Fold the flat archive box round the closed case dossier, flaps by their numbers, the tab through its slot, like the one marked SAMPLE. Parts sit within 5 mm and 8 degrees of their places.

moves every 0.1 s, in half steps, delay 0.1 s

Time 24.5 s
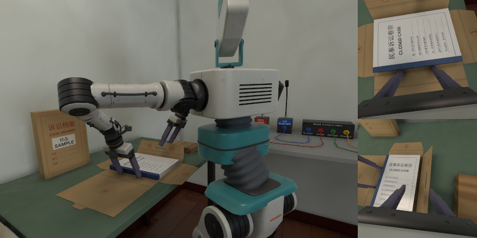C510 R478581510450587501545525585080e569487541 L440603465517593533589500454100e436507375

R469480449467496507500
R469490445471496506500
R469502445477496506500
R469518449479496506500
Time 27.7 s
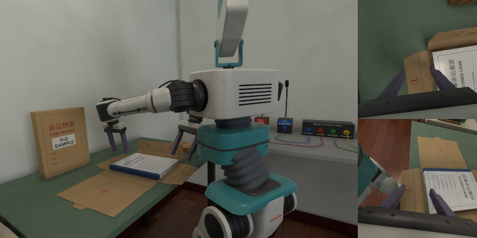C510 R500587470460584463421489561084e572497546 L412595525510599509588495452084e430525446

R527536485514472508500 L493502502494500505500
R517522491509484505500
hold
R500500500500500500500
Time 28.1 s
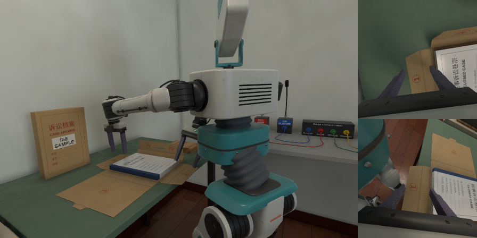C510 R504593468462585464413480546084e570500545 L411595526507600504588496452084e433523453

hold
hold
R500520500 L501524502490502505500
R499540502499498498500 L501544502483502509500
R499546502e490530499 L501542502486500506500
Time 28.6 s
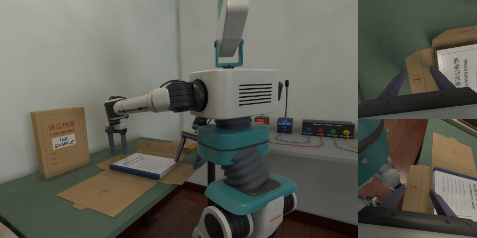C510 R504596468462585464413481546084e570502546 L411599526505600499587496451084e434524455

R498540501500500500500e490530497 L500528500495500503500
R498524501 L506514495
R495508503 L511506493
L510500495
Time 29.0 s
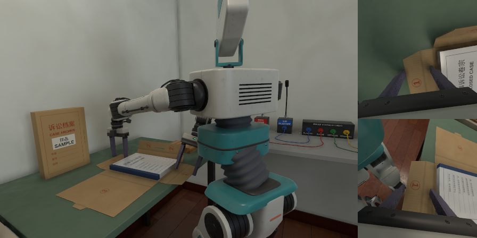C510 R504603468463585463413481546084e568507545 L411603526502600495587496452084e438526460

L506498495
R500498500 L505492497
L502486499
L498490501498504499500
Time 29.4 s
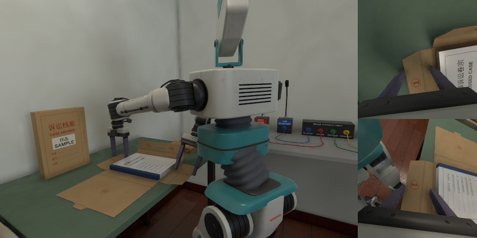C510 R504603468463585463413482546085e568507545 L412603525502600495587496452084e436526458

L491500502498508499500
L491508502498508499500
L496512501498504501500
R495500503 L505508497
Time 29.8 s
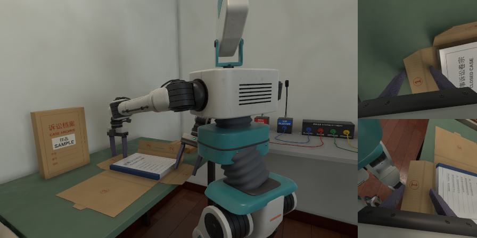C510 R504603468463585463413482546084e568507545 L410603526502600494585495448084e438525461

R493500504 L511502493502500501500
R492496506 L508500494511500493500
R493492504 L505496497519500485500
R493488504 L505492497525500480500
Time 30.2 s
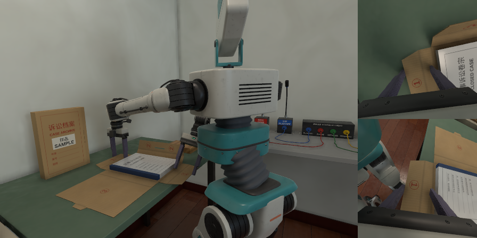C510 R503602469463585463413482545085e567506545 L411603525504600500585496447085e436526457

R493484504 L507490498527498481500
R493482504 L507488496527496481500
R492480506 L509486497529496481500
R490478505 L511482497527494481500
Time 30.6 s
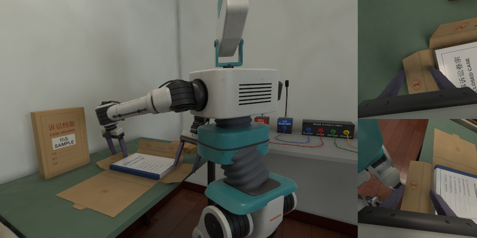C510 R503599469463585463413482545085e567504545 L412601525516596521586497448085e430528444

R488476507e502474499 L513478498524494482500
R485470508e500470494 L516474496522494484500
R482466511e504468495 L519470493519492487500
R475462513e504468495 L526462489511496493500
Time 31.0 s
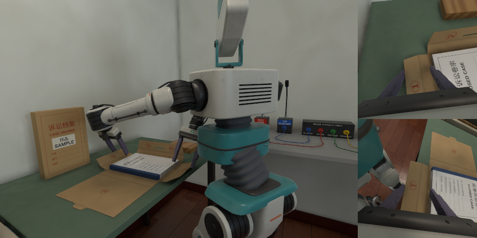C510 R501593469464585463413483545085e568498544 L414595525525588540588497452085e427530431

R470460516 L532454484
R462460522 L537456480
R457462525503502505500 L542462477
R452464527508502515500 L547470476
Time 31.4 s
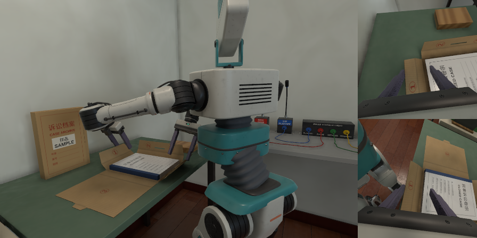C510 R496585472463585463413482545085e569492543 L420586522526586543588497453084e425527422

R452464527512500524500 L549476475
R450470527513500527500e499472489 L552482474
R448478528512500522500 L552488472499500498500
R448490528510500516500 L552496472
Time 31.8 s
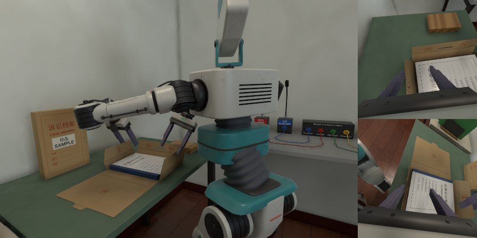C510 R485578478450581470417465543085e569488542 L431581516526587543588497453084e424525414

R448500528505502510500 L550504473
R450512527 L550514473
R455522524501500502500e479518494 L547522474
R465534521e477524493 L540534479
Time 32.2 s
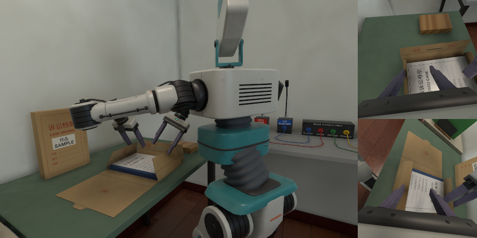C510 R474579484445579472419459542084e566490541 L442582510526586543588496454084e425523407

R472544517e478534496 L530544484
R487552509e482534497 L513554491
R502550499e488528498 L496554501
R512536493 L486538506
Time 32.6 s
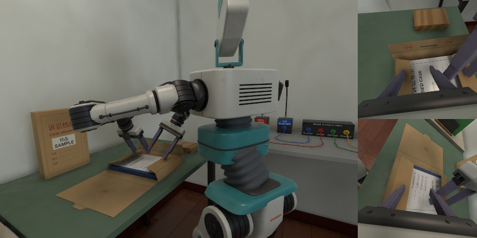C510 R469588486444578472420458542084e562496540 L447591508526586543588496453084e425525404

R517516493 L483516509
R519512491 L483506509
R517510493 L485502508
R510498495 L490492505
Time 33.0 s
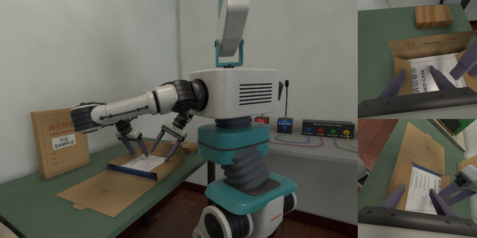C510 R471589485444578473420457542083e562498540 L445594509527586543588496453084e426526405

R505486497 L496480501
R502486501 L498482499
R502494501
hold
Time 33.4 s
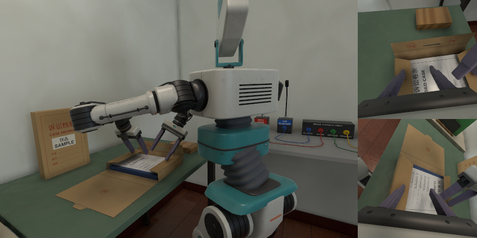C510 R472587485445579473420458542084e563496540 L444591509526586543588496453084e425525405

hold
hold
hold
L498498508494488492509
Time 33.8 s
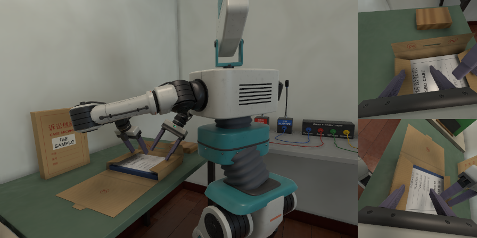C510 R472587485445579473420458542084e563496540 L444591509527586543588496453084e425525405

L495494515490476484515
L497494518488470484500
R502502501 L499494516490468484519
L500496513491470483500
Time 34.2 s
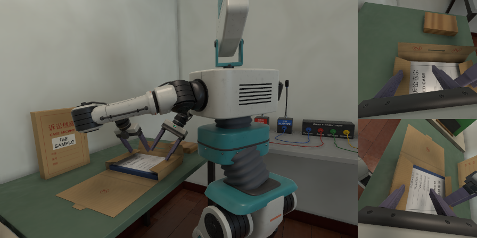C510 R472587485444579473420458542084e563496540 L444589512528587542594484470103e425526408

L500496513493470481505
L500494513493468481500
L498494512493468481505
L496494513495468482500
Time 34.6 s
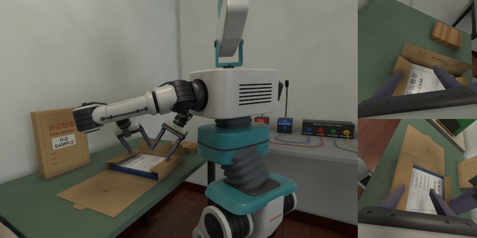C510 R472587485444578473420458542084e563496541 L444587515530585544595471493112e425527410

L496494513495468482504
L496494513497468482500
L494496513496468484504
L494498513497466489500e499492498
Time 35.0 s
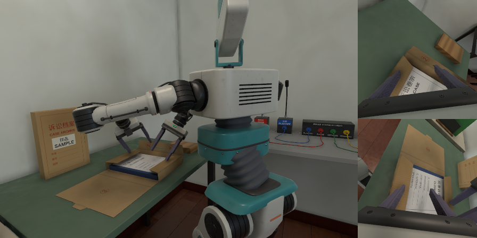C510 R472587485444579473420458542084e563496541 L444585518530582549590458515120e425527410

L493500515497464495503
L493500515496464499500
L491500516496464499504
L489502516497462497500
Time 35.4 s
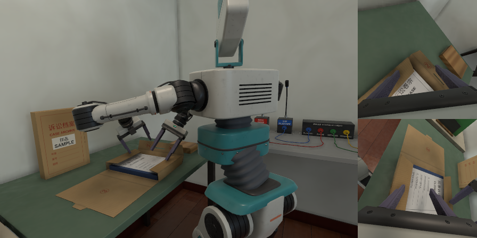C510 R472587485444579473420458542084e563496541 L442584522519582554581456539126e425526410

L490502514497464497500
L490502514497464497500
L487502515499464498500
L488504513496464499500
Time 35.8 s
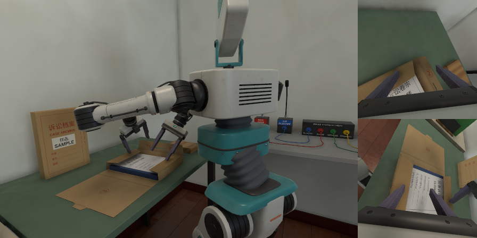C510 R472587485445579473420458542084e563496540 L440584525505584555566456561126e425526413

L488504513494466500500
L485506514493466502500
L486508512491468503486
L492512512483480507500
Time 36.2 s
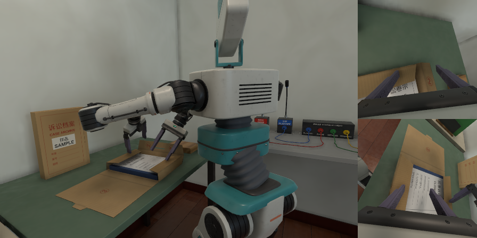C510 R472587485445579473420458542084e563496540 L437585527490587549549461578126e425528420

L498516508480490511469
L498510499492498506500
L495502490507500498478
L489500480514500494500
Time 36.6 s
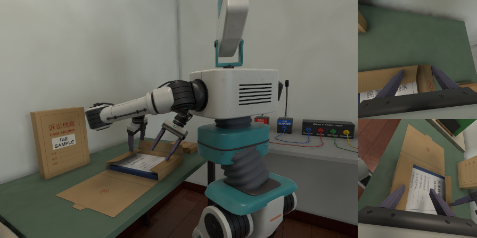C510 R472587485444579473420458543084e563496540 L436587528483590540545471585085e426529430

L489500480515500492484
L489504480513500491500
L491504483512500493486
L489508482507500496500
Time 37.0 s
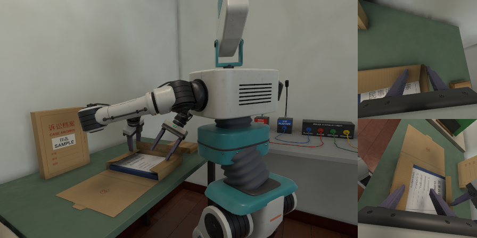C510 R473587485445579473420458542084e563496541 L434587524487586549543460581052e425528419

L492510485501500498497
L490512484495500503500
L490514484490500505496
L493516488478500510500e498494535
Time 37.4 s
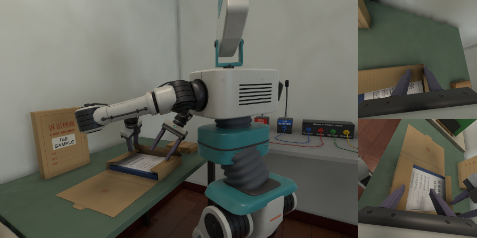C510 R473587485445579473420458542084e563496541 L432588521488586550543459581040e425528414

L495516494470500516497e500498563
L497516497466500517500
L497516497466500517500
L497516495466500517500
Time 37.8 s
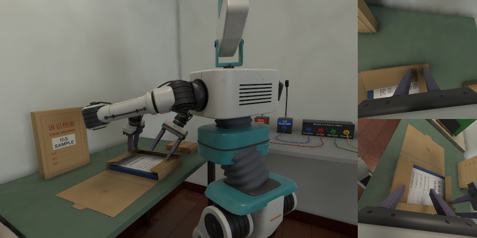C510 R473587485444579473420458542084e563496541 L432590520478592532546481587037e425527425

L497514495468500517500
L499510498480500511500
hold
hold
